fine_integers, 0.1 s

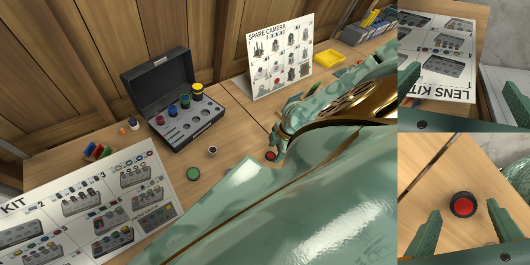R 147 -485 842, -1 0 -100, -73 68 1, 61. L 363 268 1127, 0 1 -100, 30 95 1, 110. Base. Head -42 55. Camera 94 -49 1444, 43 -38 -82, -67 -74 0
14724,-48463,84155,12514,-28772,-111,6059,36256,26752,112716,-4722,-31000,-99,11000,0,0,0,-7337,9592

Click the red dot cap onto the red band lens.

15005,-48233,82386,12503,-28774,-93,6059,36262,26758,112712,-4721,-30998,-100,11000,0,-5,-3,-7316,9582
